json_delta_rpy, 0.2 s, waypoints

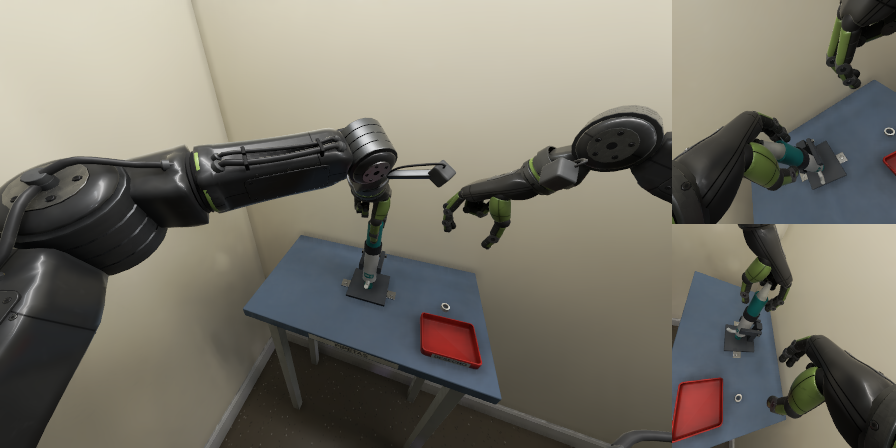R 390 -356 221, 0 0 -100, 91 41 0, 56, tips 15 12 124, 24 82 125, 6 82 125, -10 40 66, -22 39 60. L 468 -197 200, -1 -1 -100, -86 51 0, 38, tips 15 -20 125, 24 -74 125, 7 -74 125, -10 -40 66, -22 -39 60. Base. Camera 107 -24 485, 80 -19 -57, -23 -97 0

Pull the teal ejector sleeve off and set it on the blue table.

{"right": {"position": {"x": -0.1, "y": -0.1, "z": 0.2}, "thumb": {"thumb_x": 0.1, "thumb_y": -0.3, "thumb_z": 0.0}, "index": {"index_x": 0.2, "index_y": -0.1, "index_z": 0.1}, "middle": {"middle_x": -0.5, "middle_y": 0.1, "middle_z": 0.0}, "ring": {"ring_x": 0.7, "ring_y": 0.0, "ring_z": -0.2}, "little": {"little_x": 0.4, "little_y": -0.7, "little_z": -0.4}}, "left": {"position": {"x": 2.5, "y": 0.6, "z": -0.2}, "grip": 0.32, "thumb": {"thumb_x": 0.0, "thumb_y": -4.0, "thumb_z": 0.0}, "index": {"index_x": 0.0, "index_y": 5.0, "index_z": 0.0}, "middle": {"middle_x": 0.0, "middle_y": 5.0, "middle_z": 0.0}, "ring": {"ring_x": -0.1, "ring_y": -0.3, "ring_z": 0.1}, "little": {"little_x": 0.2, "little_y": -0.1, "little_z": 0.0}}}
